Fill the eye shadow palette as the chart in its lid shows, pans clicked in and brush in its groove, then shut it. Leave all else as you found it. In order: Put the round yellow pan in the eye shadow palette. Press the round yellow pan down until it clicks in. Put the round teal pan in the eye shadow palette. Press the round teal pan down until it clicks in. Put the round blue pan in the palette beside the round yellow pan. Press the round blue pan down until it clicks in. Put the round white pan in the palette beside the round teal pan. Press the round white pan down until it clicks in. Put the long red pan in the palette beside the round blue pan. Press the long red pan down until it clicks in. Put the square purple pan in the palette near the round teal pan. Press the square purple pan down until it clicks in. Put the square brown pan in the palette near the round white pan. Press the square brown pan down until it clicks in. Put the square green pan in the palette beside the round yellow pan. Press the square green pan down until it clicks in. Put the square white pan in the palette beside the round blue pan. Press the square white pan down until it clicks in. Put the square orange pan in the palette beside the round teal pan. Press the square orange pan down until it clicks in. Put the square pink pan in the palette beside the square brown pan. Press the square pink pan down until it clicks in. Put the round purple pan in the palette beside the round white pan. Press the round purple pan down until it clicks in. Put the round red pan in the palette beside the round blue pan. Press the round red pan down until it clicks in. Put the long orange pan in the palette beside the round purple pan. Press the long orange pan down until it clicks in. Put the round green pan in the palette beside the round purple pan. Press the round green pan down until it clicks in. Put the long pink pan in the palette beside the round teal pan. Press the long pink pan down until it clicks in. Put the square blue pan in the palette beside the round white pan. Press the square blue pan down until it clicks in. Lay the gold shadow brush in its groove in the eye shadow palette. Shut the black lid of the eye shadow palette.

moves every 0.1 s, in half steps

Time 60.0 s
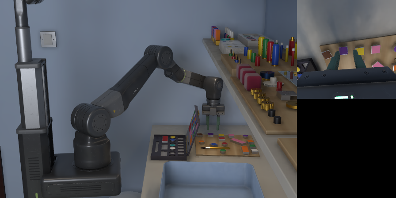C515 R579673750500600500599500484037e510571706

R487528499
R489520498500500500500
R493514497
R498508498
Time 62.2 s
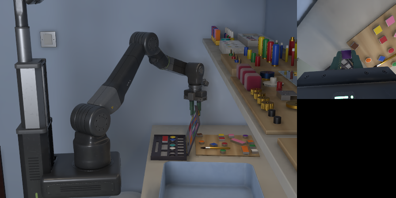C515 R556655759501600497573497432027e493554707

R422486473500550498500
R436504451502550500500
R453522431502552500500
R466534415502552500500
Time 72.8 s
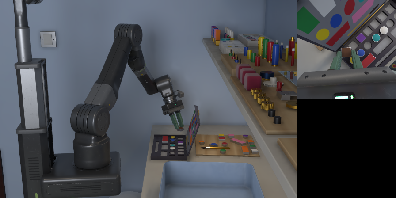C515 R537666740531591473432502426027e477547709

R491510416500466500500
R493510415500466500500
R493506415500464500500
R493502415500464500500
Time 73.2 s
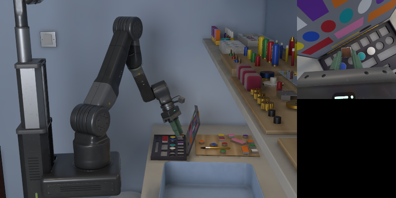C515 R535668721537591483455502411027e478539699

R493500415498464500500
R493498415498466500500
R493498417500466502500
R495500423500468502500
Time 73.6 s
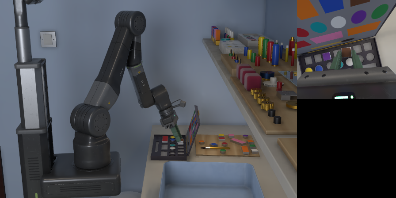C515 R534668703540591493480501402027e481532686

R495508433498472502500
R497522458498482502500
R498530480500490502500
R498522492
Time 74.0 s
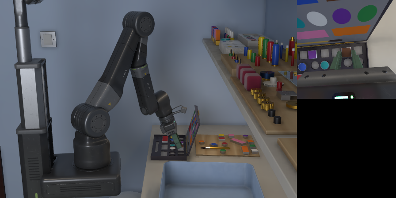C515 R533673695539592497492500400027e489533678

hold
hold
hold
R500506500
R500514500
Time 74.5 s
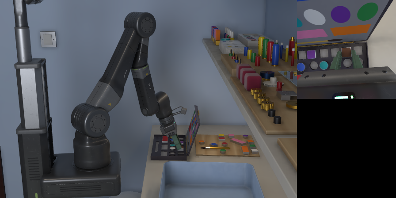C515 R533674695539592497492500400027e491534678

R500514498
R500510498500500500500
R500510498
R500508498
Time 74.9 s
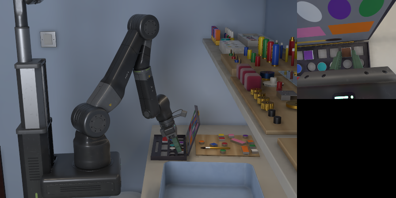C515 R533677695539592497492500400027e494536679

R500504498
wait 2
R498498498500500500510
R498498498500500500504
hold
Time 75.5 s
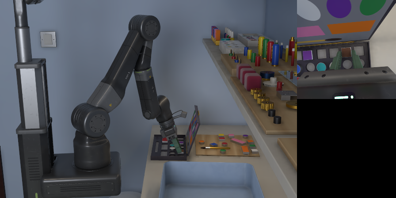C515 R533678695539592497492500400027e495536679

hold
hold
hold
hold
R500490500
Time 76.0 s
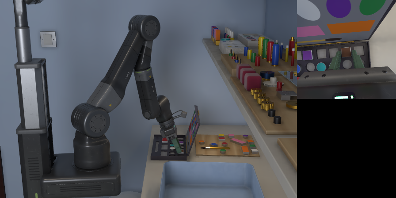C515 R533678695539592497492500400031e495536679

R500482498
R499486496499500506500
R502496498501500512500
R506498499501500512500
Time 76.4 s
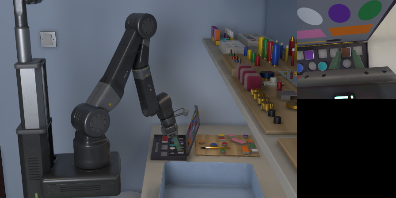C515 R533675695535594497492500400031e492534679

R505498497499502513500
R500500498499502515486
R498500498502500516500
R498502498502500518500
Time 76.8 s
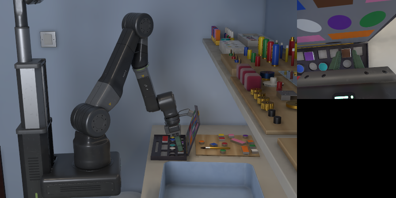C515 R534675695524597498492500400031e488534683

R496502499501500520500
R498502498501500524500
R500502498503500530500
R500502500502500526500
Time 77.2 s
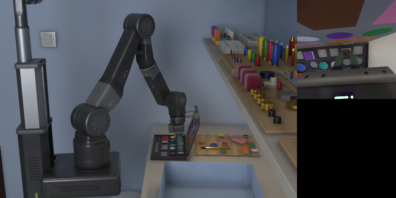C515 R534676695506600499492500400017e491535682

R498500500
R498502498
R498508498500500500500
R498514498
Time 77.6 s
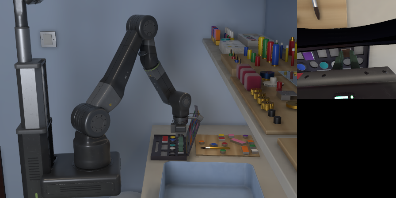C515 R534677695500600500492500400017e493537682

R500514498
R500516498
R500522498
R500524498
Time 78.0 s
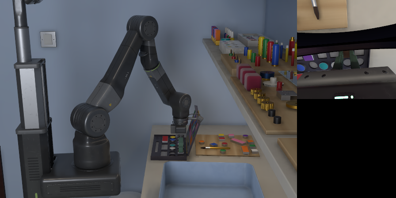C515 R534678695501600500492500400017e494537683

hold
hold
R500508498
R500494498
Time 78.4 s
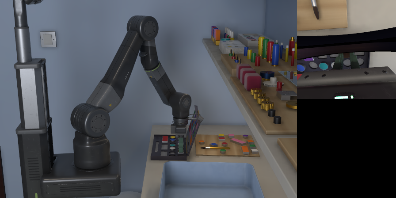C515 R534678695500600500492500400017e494537683

R499472494500500500500
R497450486502500500520
R497440460503498497500
R501436432503498497500
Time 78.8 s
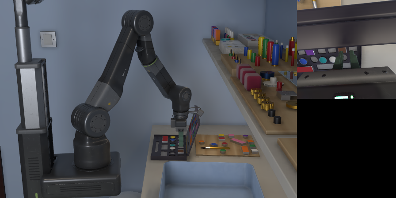C515 R534667689501600501493501400017e488531676

R507440414503498497500
R516448408503498497500
R529454411504498499500
R545462420504498499500
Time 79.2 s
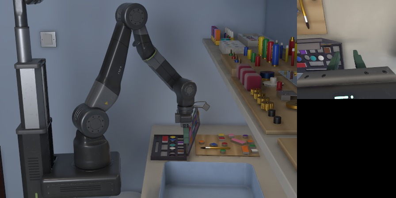C515 R539656670502600505494505400037e483524660

R569476441504498499500
R589488465
R596502497
R596512523498498498500
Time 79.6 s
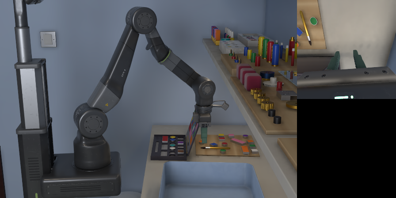C515 R559655665502600507495507400037e492527656

R592518543496498499500
R587520556496498499500
R582522561496498499500
R578522564
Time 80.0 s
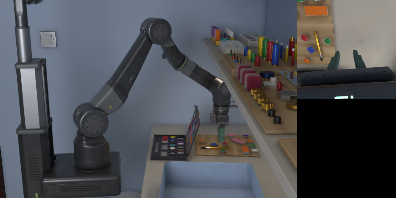C515 R578660677502600503497503400037e506538664

R578520564498498498500
R578518564496498499500
R580516562
R582512561498498500500
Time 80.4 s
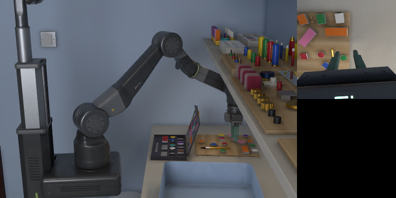C515 R596664692502600500498500400037e518553673

R583508559
R583508559500498500500
R580510554500498502500
R570516548
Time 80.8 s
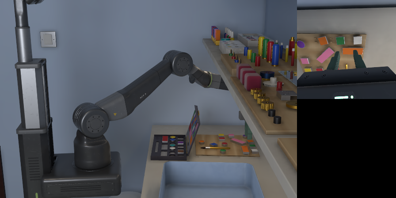C515 R615666704499600499500499400037e529574681

R544526529
R517530512
R504518501
hold
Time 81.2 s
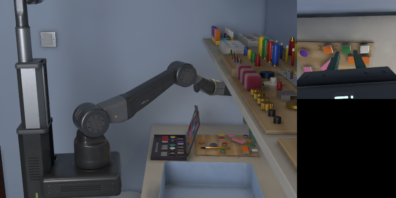C515 R619672707500600500500500400037e533586684

hold
R500496498
hold
R498500498
R500512500
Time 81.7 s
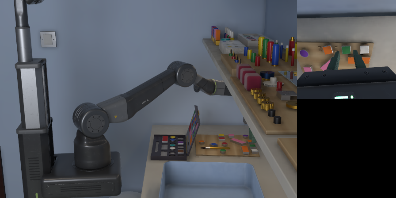C515 R619672707500600500500500400037e533586684

R500524500
R500528500
R500522498
R498512498
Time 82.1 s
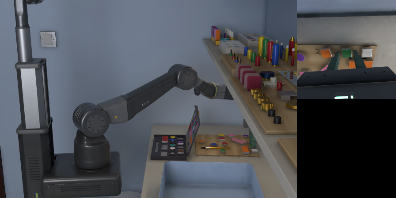C515 R619678708500600500500500400037e534589684

R498506498
hold
hold
R498498498500502500463
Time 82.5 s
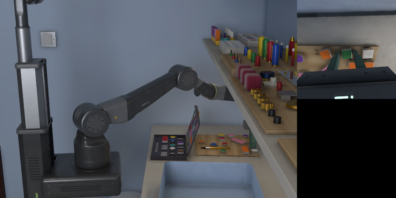C515 R619679708500600500500500400037e534590684

hold
hold
hold
hold
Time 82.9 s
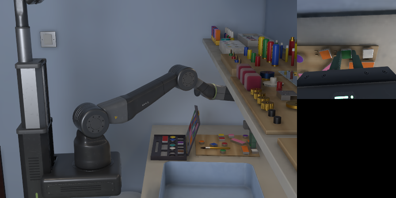C515 R619679708500600500499500400027e534590684

hold
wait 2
R498478498
R491460506
R470452529
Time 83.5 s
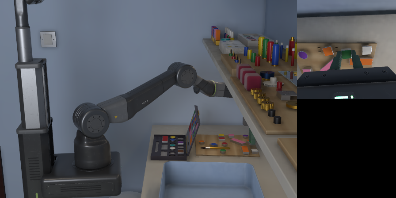C515 R618673709500600500499500400027e533587684

R448456551498500500500
R433458567496502501500
R428466572496502501500
R426470572496502499500
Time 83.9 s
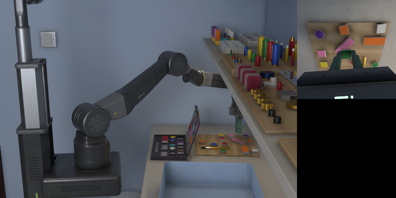C515 R603666724500600497498497400027e524576692

R424472573
R422472573498502500500
R422474571498502500500
R423476569498502500500
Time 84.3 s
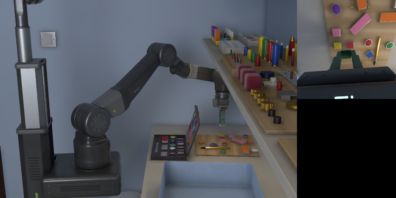C515 R586660741500600495496495400027e513567699

R421476569498502498500
R419476568498502498500
R416476564
R412480555498500500500
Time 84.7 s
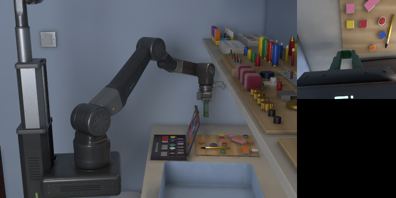C515 R569655756501600493495493400027e502562706

R405486542498502500500
R399498517502502498500
R399514490504502499500
R413534462506502501500
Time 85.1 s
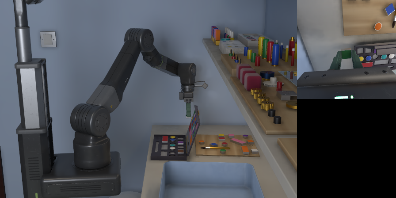C515 R547657758502600494493494400027e489552707

R433550441509502502500
R455558430507502503500
R472560431507500503500
R485554452
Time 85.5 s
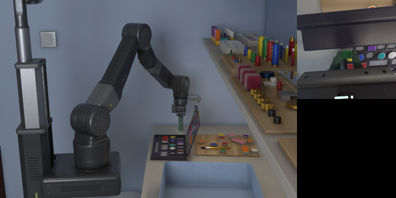C515 R538670744500600500493500400027e487546702

R495540477502500502500
R498522492
hold
hold
hold
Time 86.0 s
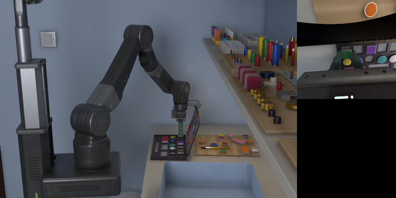C515 R538675742500600500493500400027e489548703

hold
R498506498
R498512498
R498512498
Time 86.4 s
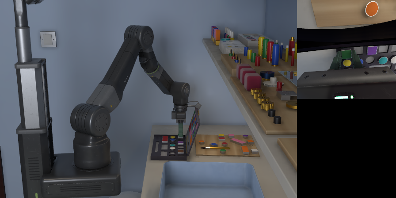C515 R538676742500600500493500400027e489549703

R498510498
R498510498
R498508498
hold
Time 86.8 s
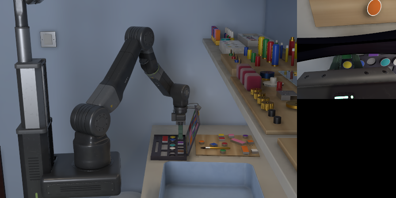C515 R538679742500600500493500400027e490550704

hold
hold
R500498498500500500510
R500498498500500500504
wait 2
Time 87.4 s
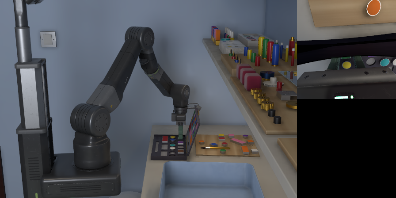C515 R538679742500600500493500400037e490550704

R498494502
R498486502
R498482502500500500486
hold
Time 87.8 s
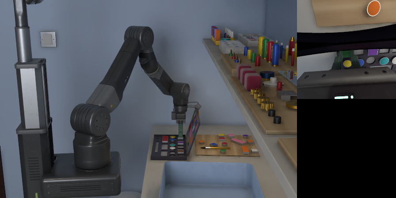C515 R538677743500600500493500400017e489549704

hold
hold
R498502498
R498508498
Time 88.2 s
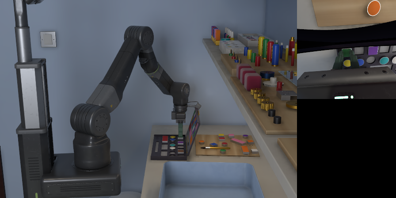C515 R538677743500600500493500400017e489549704

R498512498
R500512498
R500516498
R500522498
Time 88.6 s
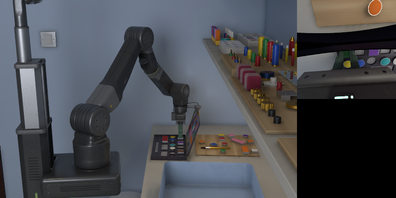C515 R538678743500600500493500400017e489550705

R500524498
hold
R499522496
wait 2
R500508498
R500494498
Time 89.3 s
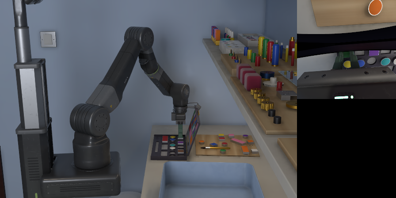C515 R538678743500600500493500400017e489550705

R498472502
R500448510500500498520
R508432533495500497500
R517426558493500497500
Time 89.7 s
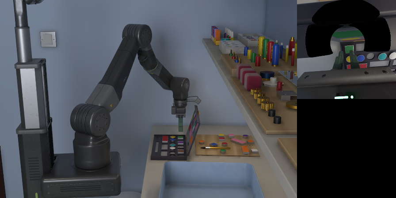C515 R539669747501600499493499400017e487547703

R534432568491500498500
R552442564491498498500
R573456549494498499500
R590470527496498501500
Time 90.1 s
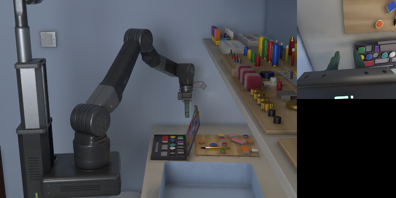C515 R550656761502600492494492400037e490554708

R597488492496498501500
R594502464498498500500
R585508442502498502500
R576508427
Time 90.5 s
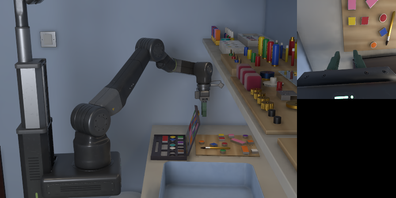C515 R571655755500600491495491401037e502563707

R570510420504498499500
R565510417
R562510414504500499500
R562510414504500501500
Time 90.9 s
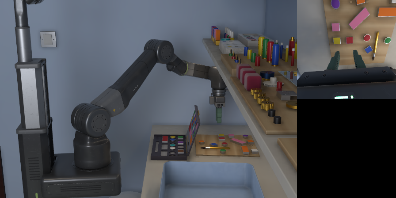C515 R586658737500600494496494400037e511564698

R562510414
R562510414502498500500
R560512412504498499500
R560512411504498499500
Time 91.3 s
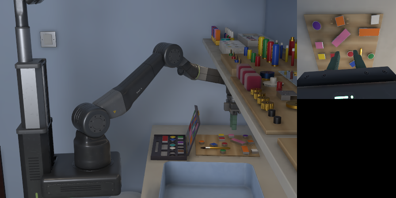C515 R600661718500600496497496400037e520567689

R560514412504498499500
R559516415504500499500
R553520418504500499500
R547524428
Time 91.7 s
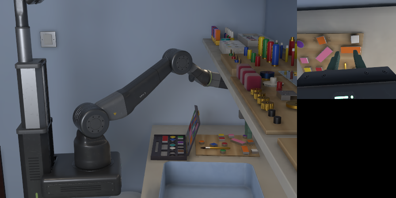C515 R613665699500600499498499400037e529572679

R531534454
R512536479
R501520494
hold
